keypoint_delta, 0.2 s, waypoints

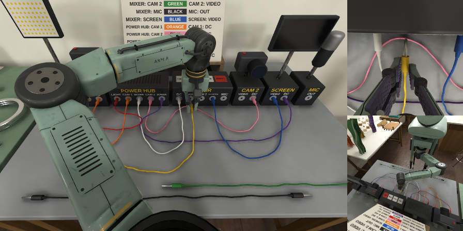R 69 442 479, 0 100 5, 100 0 2, 13. Base. Head 0 46. Camera 1322, 0 72 70, 100 0 0

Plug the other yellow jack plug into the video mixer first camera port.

R500500514512500499487500499 B500500500 E497496
